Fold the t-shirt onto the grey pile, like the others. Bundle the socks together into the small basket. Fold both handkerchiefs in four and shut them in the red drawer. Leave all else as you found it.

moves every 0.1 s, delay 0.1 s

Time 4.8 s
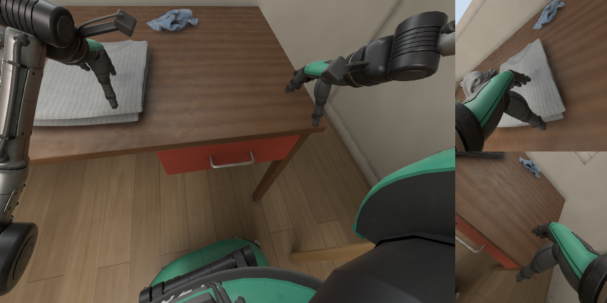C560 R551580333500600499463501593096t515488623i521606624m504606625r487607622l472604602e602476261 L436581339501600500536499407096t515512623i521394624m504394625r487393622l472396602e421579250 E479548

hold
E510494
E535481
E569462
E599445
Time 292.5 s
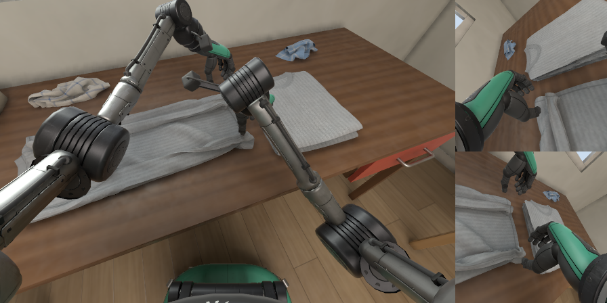C555 R511589336501600504530496595041t515519624i521575625m504575625r488576621l472577609e557592266 L494589381500600500418500443041t515481624i521425625m504425625r488425622l472422609e445558293 E500545

R501516502499503500500 L502515499
R501519504498504501500 L502519500500502501500
R500519504499504501500 L502521500
R501520504499504500500 L502520500500501500500
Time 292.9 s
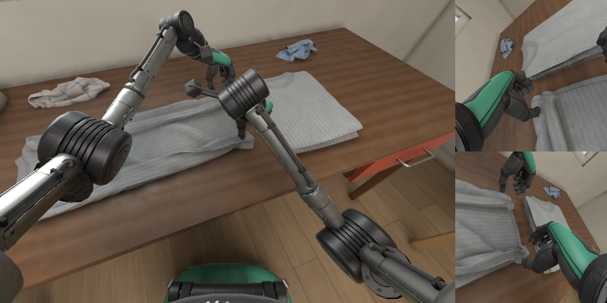C555 R511595337501600503534497594041t515519624i521575625m504575625r488576621l472577609e557593264 L495595381500600500417500444041t515481624i521425625m504425625r488425622l472422609e446559293 E500545

R501520503499504500500 L502520499500501500500
R501517503499504501500 L502518499500501500500
R501514502499503501500 L501515499500501500500
R500509501 L501509500
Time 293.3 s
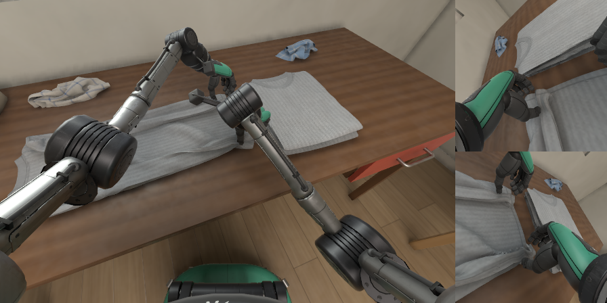C555 R512604338500600501540499592041t515519624i521575625m504575625r488576621l472577609e556594262 L496604381500600499416499445041t515481624i521425625m504425625r488425622l472422609e448561292 E500545

R500504500
hold
hold
hold
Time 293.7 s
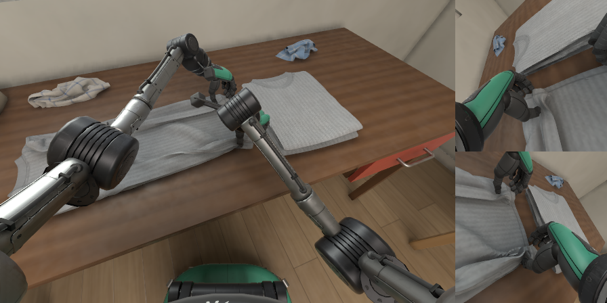C555 R512606339500600500541500591041t515519624i521575625m504575625r488576621l472577609e556595261 L496606381500600500416500446041t515481624i521425625m504425625r488425622l472422609e448561292 E500545

hold
R501500500
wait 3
R500501500 L500501500
R500502500 L500502500
R500504500 L500503500
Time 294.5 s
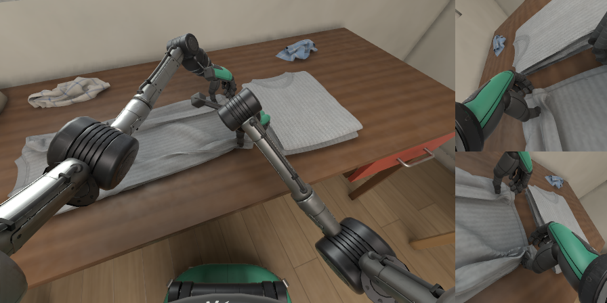C555 R512606339500600500541500591041t515519624i521575625m504575625r488576621l472577609e557595261 L496607381500600500416500446041t515481624i521425625m504425625r488425622l472422609e448561292 E500545

R500505500 L500504500
R500505500 L500505499
R500504500 L500505499
R500499500 L500500500
